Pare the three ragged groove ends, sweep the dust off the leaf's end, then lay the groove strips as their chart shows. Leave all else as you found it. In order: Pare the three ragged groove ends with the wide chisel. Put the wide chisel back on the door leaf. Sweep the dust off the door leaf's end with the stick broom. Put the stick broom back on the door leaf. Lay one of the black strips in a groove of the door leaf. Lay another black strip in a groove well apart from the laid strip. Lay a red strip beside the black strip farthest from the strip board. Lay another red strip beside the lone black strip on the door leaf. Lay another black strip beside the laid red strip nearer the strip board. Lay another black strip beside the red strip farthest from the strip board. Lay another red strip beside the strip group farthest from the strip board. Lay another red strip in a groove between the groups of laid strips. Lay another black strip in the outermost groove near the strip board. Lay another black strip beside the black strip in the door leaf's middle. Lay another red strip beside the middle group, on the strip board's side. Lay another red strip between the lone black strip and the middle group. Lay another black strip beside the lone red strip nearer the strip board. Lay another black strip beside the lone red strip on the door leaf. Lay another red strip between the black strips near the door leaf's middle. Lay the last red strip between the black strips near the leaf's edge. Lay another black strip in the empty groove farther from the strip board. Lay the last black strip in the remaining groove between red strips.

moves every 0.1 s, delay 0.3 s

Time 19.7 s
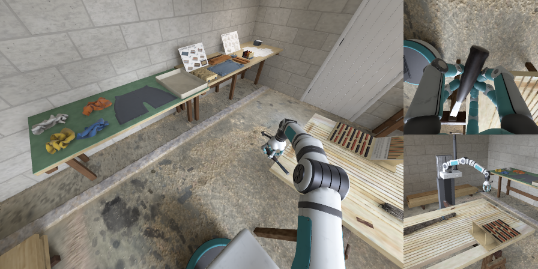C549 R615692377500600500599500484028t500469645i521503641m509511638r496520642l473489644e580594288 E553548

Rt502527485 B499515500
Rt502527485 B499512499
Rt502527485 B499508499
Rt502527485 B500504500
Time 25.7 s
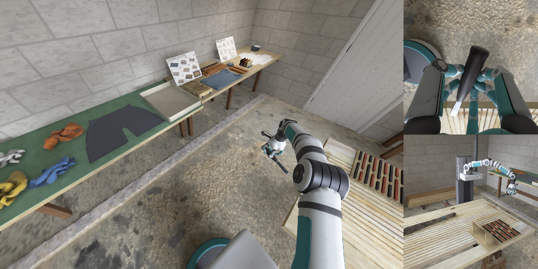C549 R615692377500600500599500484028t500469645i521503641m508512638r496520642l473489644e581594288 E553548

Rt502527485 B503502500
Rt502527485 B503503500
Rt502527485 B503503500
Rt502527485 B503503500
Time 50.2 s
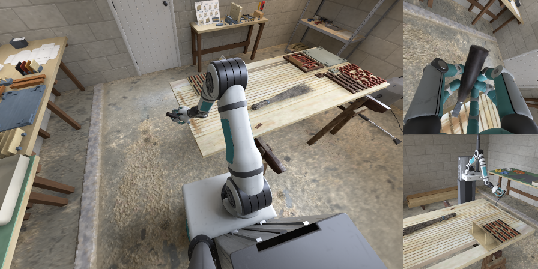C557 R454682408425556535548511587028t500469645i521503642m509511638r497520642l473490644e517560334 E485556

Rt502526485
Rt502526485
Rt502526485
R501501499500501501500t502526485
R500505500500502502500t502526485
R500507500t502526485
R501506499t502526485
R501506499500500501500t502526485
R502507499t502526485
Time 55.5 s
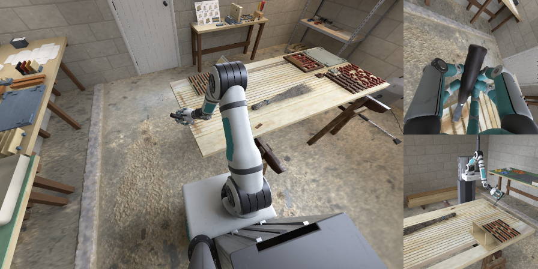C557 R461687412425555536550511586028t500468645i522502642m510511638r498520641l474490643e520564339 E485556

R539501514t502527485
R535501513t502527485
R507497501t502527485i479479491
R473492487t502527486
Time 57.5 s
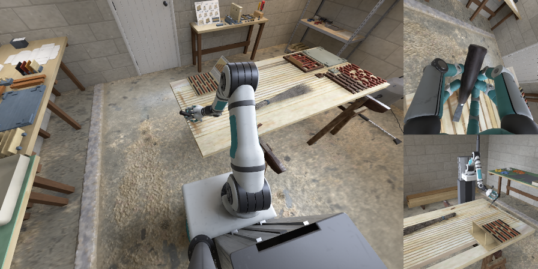C557 R477687419425555536550511586028t500468645i522502642m510511638r498520641l474490643e529566342 E485556

R494486497t502526485
R484481495t502526485i479479491
R473484496t502526485
R463490496t502526486
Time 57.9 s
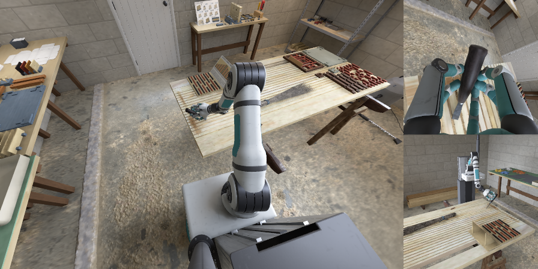C557 R485685421425555536550512586028t500469645i522502642m509511638r498520641l473490644e534566342 E485556

R457495495t502526486
R456496495t502526486
R459499493t502526486
R464502491t502526486
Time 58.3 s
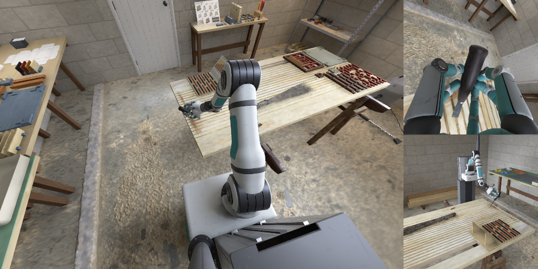C557 R471680420424555536550512586028t500469645i522503642m509511638r497520642l473490644e528563339 E485556

R474504491t502526486
R484503493t502526486
R493501496t502526486
Rt502526486
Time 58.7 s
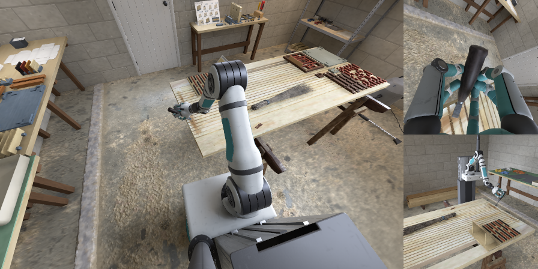C557 R454681417424555536550512586028t500469645i522503642m509511638r497520642l473490644e519563338 E485556

Rt502526486
Rt502526486
Rt502526486
Rt502526486
Rt502526486
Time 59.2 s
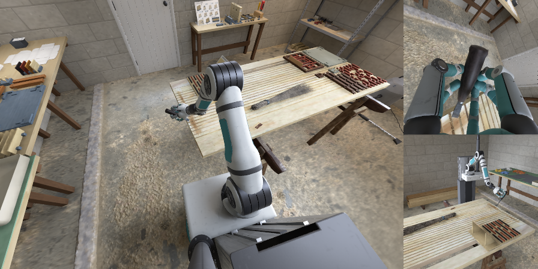C557 R451682416424555536550512586028t500469645i522503642m509511638r497520642l473490644e516564337 E485556

Rt502526486
Rt502526486i480479492
R501500499t502526486
R501503499498500500500t502526486
R500506498t502526486
R501506499499500501500t502526486
R501506499t502526486
R501507499t502526486
R506507501t502526486
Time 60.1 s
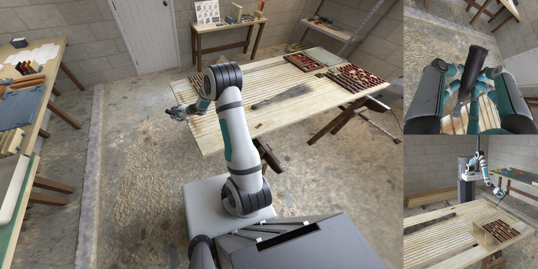C557 R451683416424555535550514586028t500469645i522503642m509511638r497520642l473490644e516565338 E485556

R520505507t502526485
R534503512t502526485
R540501515t502526485
R540501515t502526485
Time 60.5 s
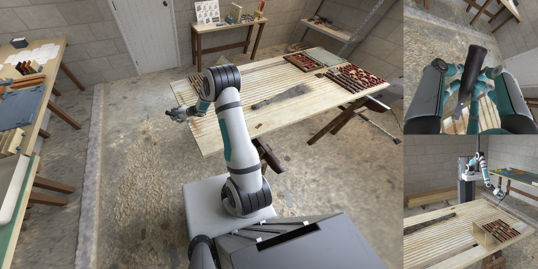C557 R451686416424555535549514586028t500468645i522502642m510511638r498520641l474490644e516567340 E485556

R540502515t502526485
R540501515t502526485
R540501514t502526485
R528500510t502526485
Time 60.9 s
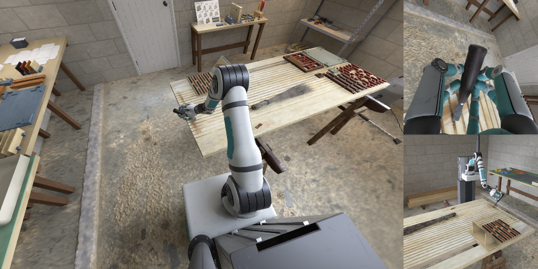C557 R466687422424555535549514586028t500468645i522502642m510511638r498520641l474490643e524568343 E485556

R496495496t502526485
R465492484t502526485
R451493478t502526486i479479491
R450496478t502526486
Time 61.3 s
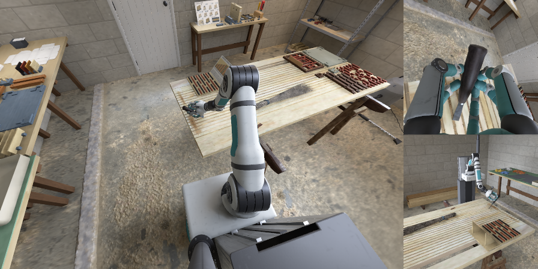C557 R480686428424555535549514586028t500468645i522502642m510511638r498520641l474490644e532570345 E485556

R451498478t502526486
R458501481t502526486
R477506489t502526486
R499509498t502526486
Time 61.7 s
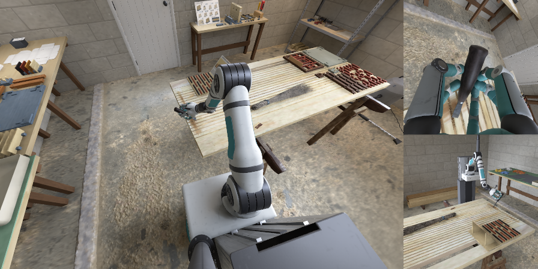C557 R462684421424555535550514586028t500469645i522503642m509512638r497520642l473490644e522566341 E485556

R521507507t502526486
R535504513t502526485
R541502515t502527485
R541501515t502527485
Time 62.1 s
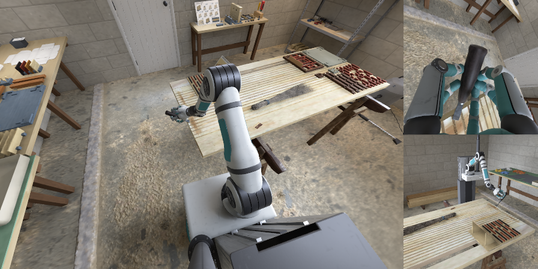C557 R451686416424555535550514586028t500468645i522502642m510511638r498520641l474490644e516567340 E485556

R540502515t502526485
R540502515t502526485
R541501515t502526485
R530500510t502526485
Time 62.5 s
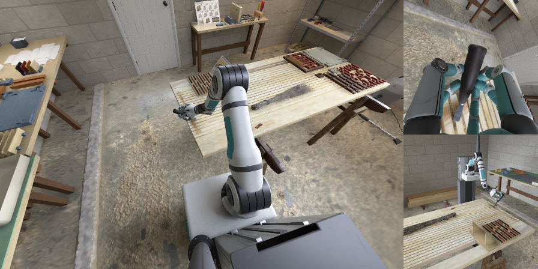C557 R465687422424555535550513586028t500468645i522502642m510511638r499520641l474491643e524569343 E485556

R497495497t502526485
R466492484t502526485
R451493478t502526485
R451497478t502526486
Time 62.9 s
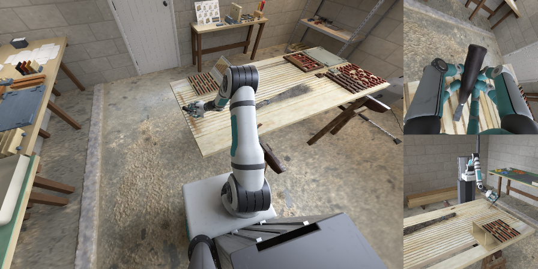C557 R480687428424555535550514586028t500468645i522502642m510511638r499520641l474491643e531570345 E485556

R452498479t502526486
R459499481t502526486
R477498489t502526486
R494498496t502526486
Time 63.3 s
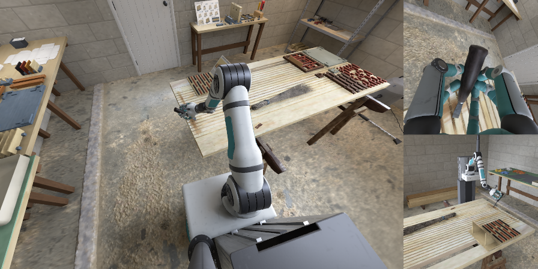C557 R462685421424555535550514586028t500469645i522503642m509512638r498520641l473490644e522567341 E485556

Rt502526486
Rt502526486
Rt502526486
R501502500t502526486
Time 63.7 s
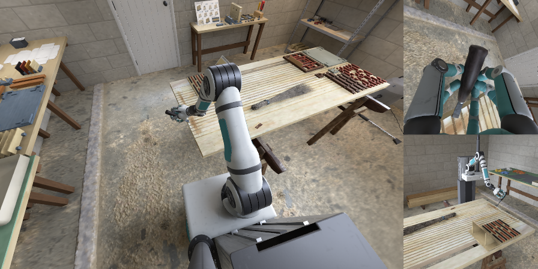C557 R450685416424555535550514586028t500469645i522503642m509512638r498520641l473490644e516566339 E485556

R501507500t502526486
R509509502t502526486
R524506508t502526486
R536503513t502526485
